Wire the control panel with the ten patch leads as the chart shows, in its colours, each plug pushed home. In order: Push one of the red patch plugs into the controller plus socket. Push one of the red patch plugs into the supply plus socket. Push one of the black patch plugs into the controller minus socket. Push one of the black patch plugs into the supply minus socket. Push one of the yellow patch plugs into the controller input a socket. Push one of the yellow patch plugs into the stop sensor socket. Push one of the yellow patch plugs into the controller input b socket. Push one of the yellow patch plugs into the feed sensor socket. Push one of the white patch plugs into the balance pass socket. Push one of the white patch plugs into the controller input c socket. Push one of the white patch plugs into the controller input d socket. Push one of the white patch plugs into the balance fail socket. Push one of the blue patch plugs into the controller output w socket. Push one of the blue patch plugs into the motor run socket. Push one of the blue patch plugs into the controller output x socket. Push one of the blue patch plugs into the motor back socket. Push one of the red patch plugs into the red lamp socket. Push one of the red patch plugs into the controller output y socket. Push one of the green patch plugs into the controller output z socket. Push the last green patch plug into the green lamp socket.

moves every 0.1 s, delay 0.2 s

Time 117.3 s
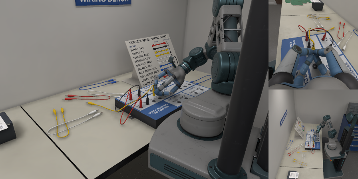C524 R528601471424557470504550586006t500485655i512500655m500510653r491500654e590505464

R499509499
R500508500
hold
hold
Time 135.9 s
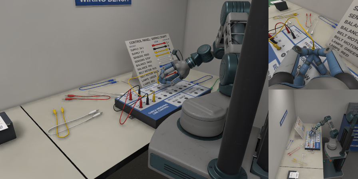C524 R538602509418557503542558570005t500486656i513500655m500510653r491500653e600514467

hold
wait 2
R500503501503497500500
R500506502506495500500
R500508502
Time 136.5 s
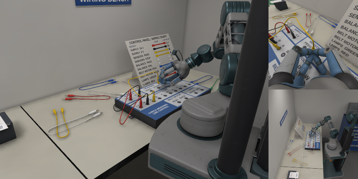C524 R538602509418557503542557571005t500486656i513500655m500510653r491500653e600515467

R500508501
hold
hold
hold
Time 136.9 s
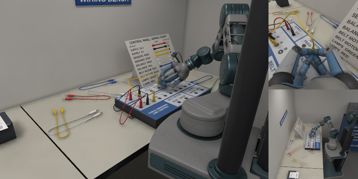C524 R538605509418557502539554575005t500486656i513500655m500510653r491500653e601517469

R503502499500500498500
R505504499499501496500
R504504499499501495500
R501505500499501494500t500512493i481500488m500485491r515500490
